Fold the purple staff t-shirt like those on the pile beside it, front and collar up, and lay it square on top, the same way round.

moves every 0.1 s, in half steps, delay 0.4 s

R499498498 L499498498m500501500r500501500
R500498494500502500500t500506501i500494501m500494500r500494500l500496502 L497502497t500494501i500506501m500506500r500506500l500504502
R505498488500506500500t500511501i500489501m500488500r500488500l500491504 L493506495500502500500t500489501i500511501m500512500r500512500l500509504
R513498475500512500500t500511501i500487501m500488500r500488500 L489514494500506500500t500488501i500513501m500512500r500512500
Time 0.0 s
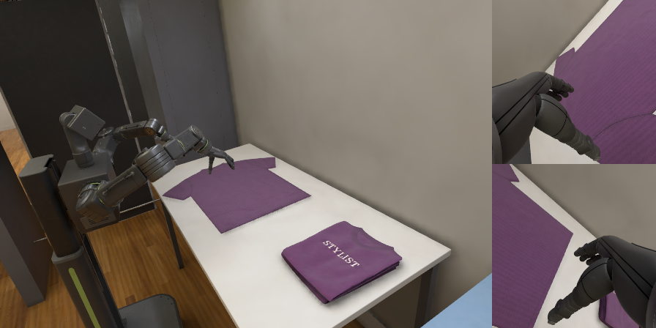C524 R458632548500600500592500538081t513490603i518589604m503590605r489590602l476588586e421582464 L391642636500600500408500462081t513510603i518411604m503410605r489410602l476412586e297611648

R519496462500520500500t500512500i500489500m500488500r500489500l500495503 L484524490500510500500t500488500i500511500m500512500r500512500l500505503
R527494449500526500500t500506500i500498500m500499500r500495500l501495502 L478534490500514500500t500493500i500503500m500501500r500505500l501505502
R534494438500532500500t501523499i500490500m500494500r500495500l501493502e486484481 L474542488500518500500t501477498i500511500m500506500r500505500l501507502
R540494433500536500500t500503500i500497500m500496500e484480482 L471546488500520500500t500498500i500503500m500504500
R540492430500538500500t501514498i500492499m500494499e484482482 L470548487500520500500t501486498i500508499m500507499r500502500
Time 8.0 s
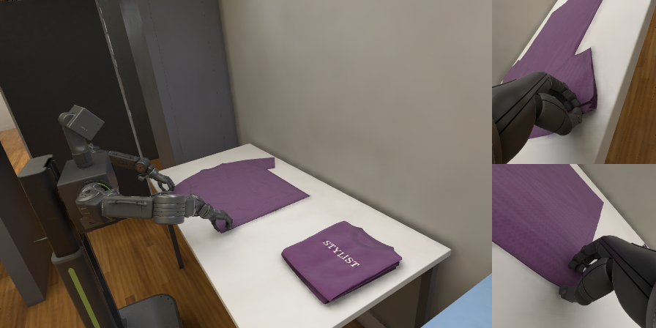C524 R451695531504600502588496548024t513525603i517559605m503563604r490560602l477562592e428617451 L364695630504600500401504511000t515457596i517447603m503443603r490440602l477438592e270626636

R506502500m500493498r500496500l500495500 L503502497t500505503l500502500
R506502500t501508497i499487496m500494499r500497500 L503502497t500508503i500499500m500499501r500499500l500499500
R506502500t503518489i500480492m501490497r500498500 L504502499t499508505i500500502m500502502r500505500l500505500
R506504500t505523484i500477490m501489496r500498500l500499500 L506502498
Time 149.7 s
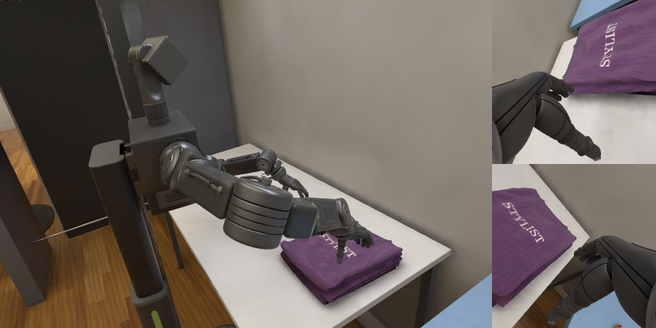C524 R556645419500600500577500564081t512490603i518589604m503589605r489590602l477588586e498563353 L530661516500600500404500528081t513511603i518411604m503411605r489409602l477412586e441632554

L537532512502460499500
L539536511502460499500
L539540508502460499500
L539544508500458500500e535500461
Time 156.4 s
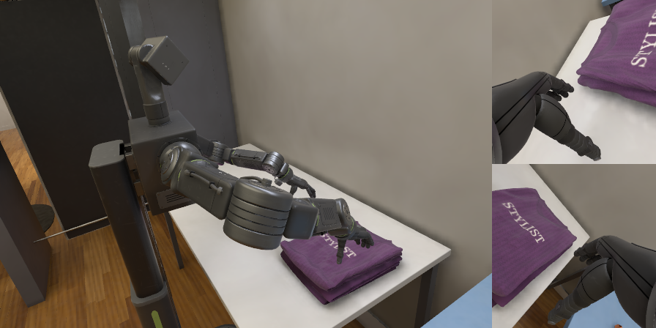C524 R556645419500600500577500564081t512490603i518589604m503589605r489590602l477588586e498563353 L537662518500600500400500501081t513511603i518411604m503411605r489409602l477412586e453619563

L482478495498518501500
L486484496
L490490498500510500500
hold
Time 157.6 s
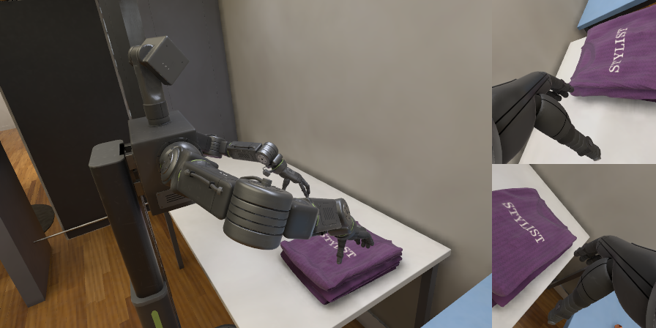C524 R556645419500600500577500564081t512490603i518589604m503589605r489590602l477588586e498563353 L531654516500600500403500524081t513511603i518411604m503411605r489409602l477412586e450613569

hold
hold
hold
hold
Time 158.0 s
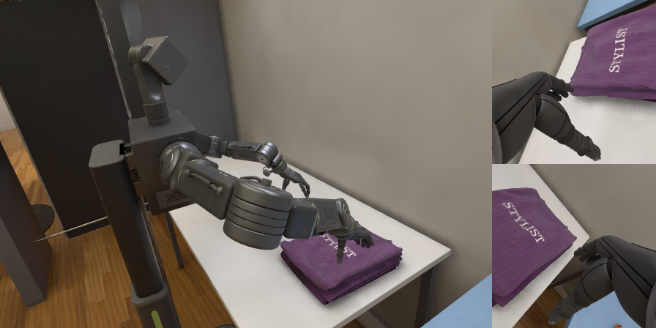C524 R556645419500600500577500564081t512490603i518589604m503589605r489590602l477588586e498563353 L531654516500600500403500524081t513511603i518411604m503411605r489409602l477412586e450613569

done
